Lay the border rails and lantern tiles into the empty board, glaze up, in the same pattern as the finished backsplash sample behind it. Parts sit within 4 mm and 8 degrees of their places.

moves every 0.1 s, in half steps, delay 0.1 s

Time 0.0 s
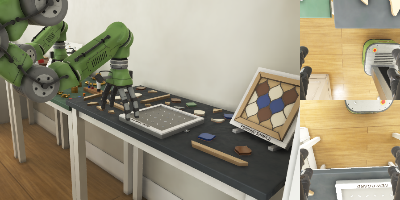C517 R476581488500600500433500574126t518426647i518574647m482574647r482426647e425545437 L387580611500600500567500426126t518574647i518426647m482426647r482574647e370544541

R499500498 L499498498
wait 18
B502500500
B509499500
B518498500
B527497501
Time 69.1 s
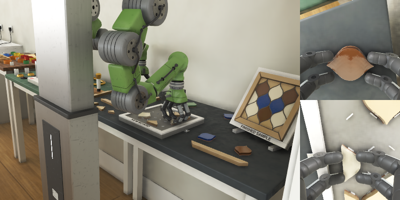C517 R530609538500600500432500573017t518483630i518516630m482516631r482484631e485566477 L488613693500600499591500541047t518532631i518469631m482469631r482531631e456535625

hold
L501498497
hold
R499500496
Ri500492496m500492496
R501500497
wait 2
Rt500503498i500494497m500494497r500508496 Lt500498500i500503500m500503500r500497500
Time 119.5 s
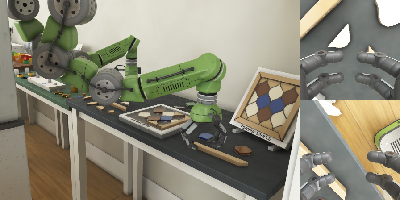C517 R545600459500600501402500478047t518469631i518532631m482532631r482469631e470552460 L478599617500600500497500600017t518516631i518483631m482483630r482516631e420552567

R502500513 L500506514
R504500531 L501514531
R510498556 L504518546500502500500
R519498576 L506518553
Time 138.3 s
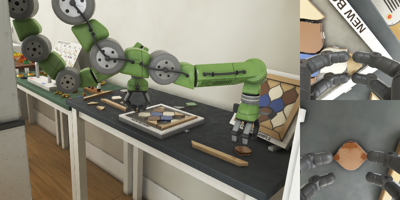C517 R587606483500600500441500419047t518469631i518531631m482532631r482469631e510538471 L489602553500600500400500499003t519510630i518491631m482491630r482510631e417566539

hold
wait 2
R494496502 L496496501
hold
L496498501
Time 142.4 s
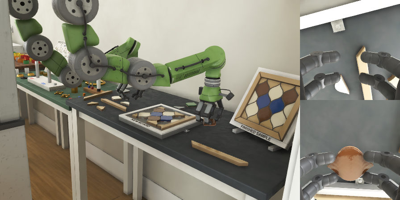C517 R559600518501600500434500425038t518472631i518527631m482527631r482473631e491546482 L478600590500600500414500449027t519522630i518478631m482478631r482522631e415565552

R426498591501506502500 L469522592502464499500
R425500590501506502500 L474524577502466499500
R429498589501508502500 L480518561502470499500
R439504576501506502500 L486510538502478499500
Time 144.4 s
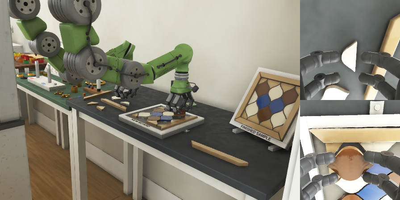C517 R535602549500600500428500431038t518472631i518527631m482527631r482473631e481549495 L471606611500600500437500423027t519522630i518478631m482478631r482522631e415563563

R496518498 L497520499
R497520499 L497524499
R499518498 L499522498502500499500
R499514498 L498518497
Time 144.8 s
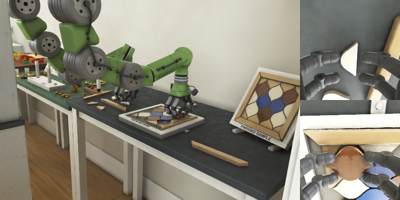C517 R535606549500600500428500431038t518472631i518527631m482527631r482473631e480551494 L471610612500600500436500423027t519522630i518478631m482478631r482522631e414564562

R498508497 L498512497
R497502499
L497500499
hold
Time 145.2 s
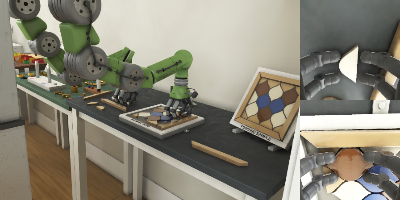C517 R535608549500600500428500431038t518472631i518527631m482527631r482473631e480552494 L471614612500600500436500423027t519522630i518478631m482478631r482522631e413565562

hold
R499500498t500504499i500493498m500493497r500508497 Lt500496500i500503500m500503500r500497500
Rt500501499i500498499m500497499r500503499 Lt500494500i500505500m500505500r500495500
Rt500499500i500501500m500501500r500499500 Li500505500r500495500
Rt500498500r500498500 Li500505500m500505500r500495500
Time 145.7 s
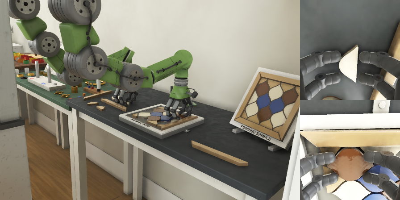C517 R535608549500600500428500431038t518472631i518527631m482527631r482473631e480552494 L471614612500600500436500423022t519519630i518480631m482480631r482520631e413565562

Rt500497500i500503500m500503500r500497500 Lt500498500i500505500m500505500r500495500
Rt500497500i500503500m500504500r500496500 Lt500501500i500501500m500505500r500495500
Rt500497500i500504500m500505500r500496500 Li500503498m500502499r500498498
Rr500496500 Lt500499498i500506496m500505496r500494496
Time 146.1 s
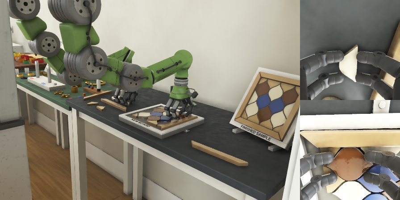C517 R535608549500600500428500431043t518470631i518529631m482529631r482471631e480552494 L471613612500600500436500423016t519516631i518484632m482484631r482516632e413565562

Rt500499500m500503500 Lt500498498i500507496m500506496r500494496
Li500506497
Rm500502501r500498501 Lt500497499
Ri500501500
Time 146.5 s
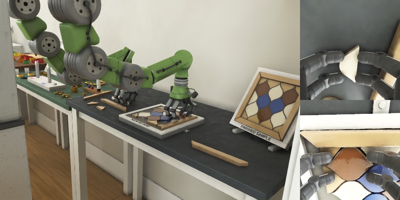C517 R535608549500600500428500431047t518468631i518531631m482533631r482468631e480552494 L471613612500600500436500423017t519517630i518484631m482484631r482516630e413565562

Rr500499501
Rt500502500i500497500m500497500r500502500 Li500507497
Rt500505500i500496500m500495500r500505500
hold
Rt500502500i500499500m500499500r500501500
Rt500503499i500496499m500497499r500503499
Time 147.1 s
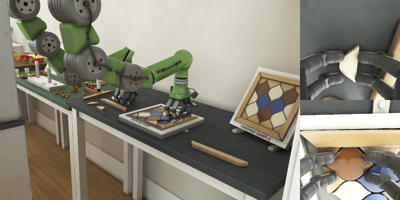C517 R535608549500600500428500431040t518472631i518528631m482529631r482471631e480552494 L471613612500600500436500423017t519517630i518484631m482484631r482516630e413565562

Rt500505498i500493497m500493497r500507497 Lt500496498i500507496m500507496r500493497
Rt500506498i500491497m500492497r500508497
Rt500499501i500502501m500500501r500499501 Li500508496
hold
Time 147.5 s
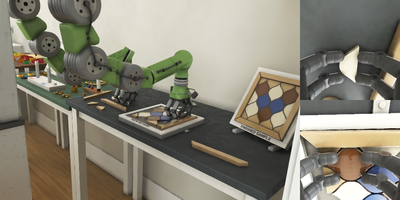C517 R535609549500600500428500431028t518477629i518521628m482523628r482477628e480552494 L471613612500600500436500423017t519517630i518484631m482484631r482516630e413565562

R499496498t500499501i500502502m500501502r500499502 L499496498
R499486498t501500500i500497500m500498500r500503500 L499486498
R499472498t500503499i500493498m500494498r500507498 L499472498500502500500
R504460499500502500500t500505498i500490497m500490497r500510497 L501458494500510500500
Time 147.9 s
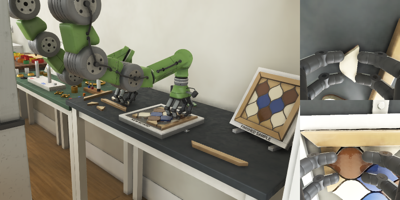C517 R535607549500600500428500431033t518475630i518524630m482524630r482476630e480551494 L471612612500600500436500423017t519517630i518484631m482484631r482516630e413565562

R513456501t500501501i500501501m500500501r500499501 L506448487500520500500
R523468506500504500500 L513452480500528500500
R528488506500504500500t500498501m500505502r500495502 L517460472500536500500m500508495
R522498505500504500500 L522476464498538501500r500492497
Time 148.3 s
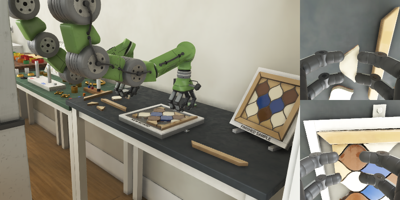C517 R539600550500600500426500432029t518477631i518522630m482522630r482478631e483547496 L473602609501600500425501434017t519517630i518484631m482484631r482516630e415563562

R513498501 L525486462498540501500
L526494459500540500500
R499498498 L525496457500540500500
L523498459500538500500
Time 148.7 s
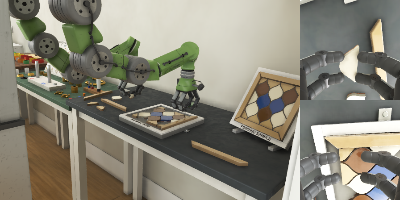C517 R541600550500600500426500433031t518476630i518523631m482523631r482477631e485546497 L479600601500600500409500459017t519517630i518484631m482484630r482516631e418562559

R497498499 L524498460500538500500
L525498462500538500500
L526496459500538500500
L526496459499540498500
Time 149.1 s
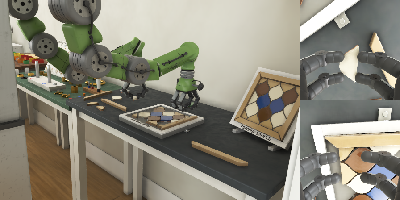C517 R541600550500600500426500433031t518476630i518523631m482523631r482477631e485546497 L484600593500600500401500486017t519517630i518484631m482484630r482516631e420562556

L523498459499540498500
L524498460500538500500
L524498460500538500500
L526498459499540498500
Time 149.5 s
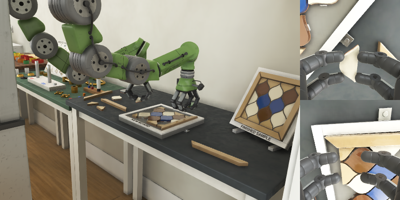C517 R541600550500600500426500433031t518476630i518523631m482523631r482477631e485546497 L490600584500600500401500515017t519517630i518484631m482484630r482516631e423561553

L524498460499540498500
L524498460500538500500
L524498460500538500500
L524498460500538500500
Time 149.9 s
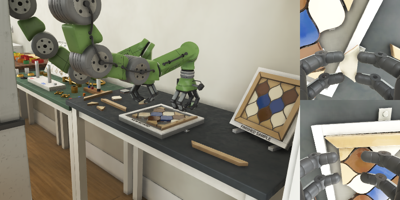C517 R541600550500600500426500433031t518476630i518523631m482523631r482477631e485546497 L496600576500600500409500542017t519517630i518484631m482484630r482516631e426559550

L522498461499538498500
L520504465499538498500
L516508473502534499500
L508508483500524500500
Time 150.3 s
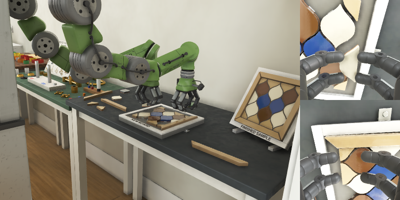C517 R541600550500600500426500433031t518476630i518523631m482523631r482477631e485546497 L501601568500600500425500566017t519517630i518484631m482484630r482516631e429558547

L502504492500514500500
hold
L497500499
hold
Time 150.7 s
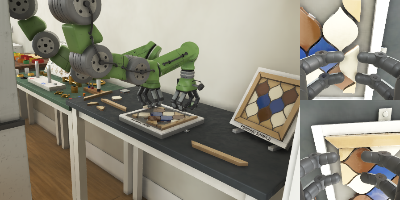C517 R541600550500600500426500433031t518476630i518523631m482523631r482477631e485546497 L502602566500600500431500572017t519517630i518484631m482484630r482516631e430558546

hold
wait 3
R496498501
hold
hold
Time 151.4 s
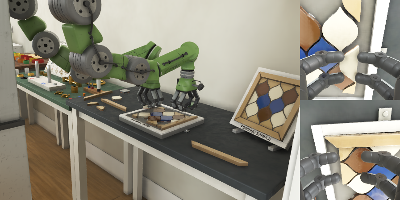C517 R541600551500600500426500433031t518476630i518523631m482523631r482477631e485546497 L502602567500600500431500572017t519517630i518484631m482484630r482516631e430558546

hold
L496502501
L496506501500496500500
L496512501
L496516501500496500500
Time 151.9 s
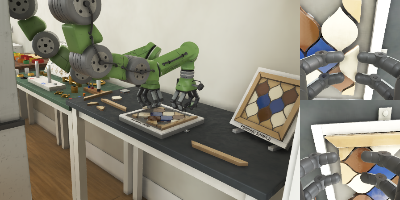C517 R541600551500600500426500433031t518476630i518523631m482523631r482477631e485546497 L502603567500600500430500571017t519517630i518484631m482484630r482516631e430558546

L496520501
L497520499
L497514499
L497508499
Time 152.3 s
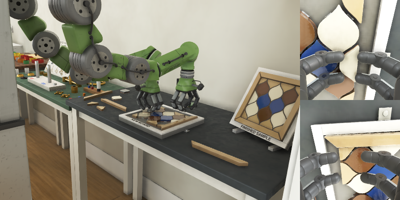C517 R541600551500600500426500433031t518476630i518523631m482523631r482477631e485546497 L502607567499600500429500570017t519517630i518484631m482484630r482516631e429559546

L497504499
hold
hold
Lt500498499i500504499m500504498r500496499
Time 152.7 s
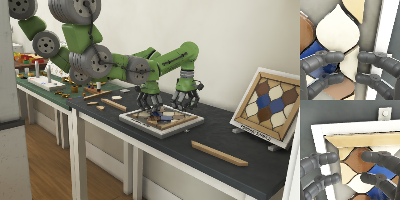C517 R541600551500600500426500433031t518476630i518523631m482523631r482477631e485546497 L502608567500600500429500570017t519517630i518484630m482484630r482516631e429559546

Lt500500499i500501500m500500501r500499500
Lt500501500i500499500m500499500r500501500
Lt500502500i500498500m500498500r500502500
Lt500503500i500497500m500497500r500503499
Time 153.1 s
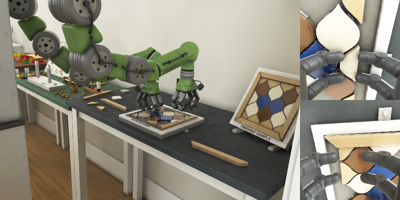C517 R541600551500600500426500433031t518476630i518523631m482523631r482477631e485546497 L502608567500600500429500570018t519518630i518484630m482484630r482516631e429559546

Lt500504500i500496500m500496500r500504500
Li500495500m500495500
Li500495500m500495500
hold
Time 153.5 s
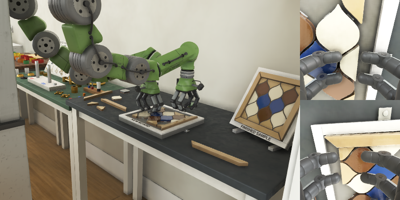C517 R541600551500600500426500433031t518476630i518523631m482523631r482477631e485546497 L502608567500600500429500570025t519522630i518480630m482480630r482520631e429559546

Li500497501m500497501
L497492499
L497480499
R491498504 L491466504i500501500m500501500r500501500
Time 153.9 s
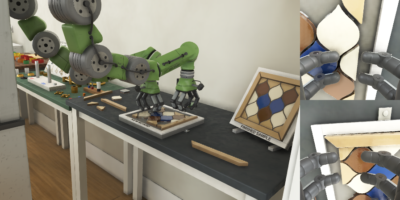C517 R541600551500600500426500433031t518476630i518523631m482523631r482477631e485546497 L502607567500600500429500570029t519522630i518477631m482477631r482520631e429559546

R479498511 L479456509500504500500
R458498523 L463460520500508500500
R438498536 L443478533500512500500
R421498547 L424494545500512500500t500499501
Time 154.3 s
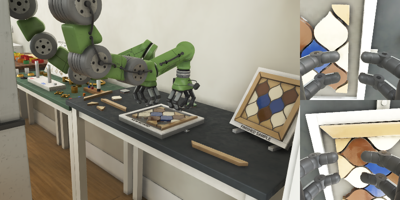C517 R536600554500600500426500433031t518476630i518523631m482523631r482477631e483547498 L497600569500600500432500573028t519522630i518478631m482478631r482521631e427559547

R412498553 L411500551500512500500
R409498555 L408500553500512500500
R407498556 L406500554501512502500
R409500555 L406500554501512502500
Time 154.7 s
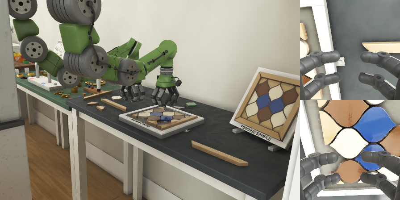C517 R518600565501600500426500433031t518476630i518523631m482523631r482477631e475549501 L479600580501600500439501579027t519521631i518478631m482478631r482521631e415564548

R409498555 L408500553499514503500
R411498554501500502500 L408500553499514503500
R410498556 L408500553501512502500
R409500555 L408500553501512502500
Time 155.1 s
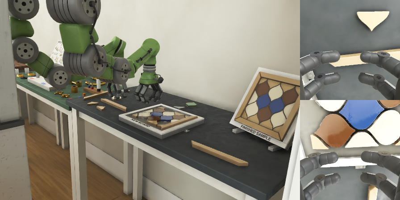C517 R499600577501600500425500433031t518476630i518523631m482523631r482477631e468549507 L459600592501600500446501584027t519521631i518478631m482478631r482521631e403565549

R411498554 L408500553501512502500
R411498554 L408500553501512502500
R411498554 L410498552501512502500
R411506554 L410498552501512502500
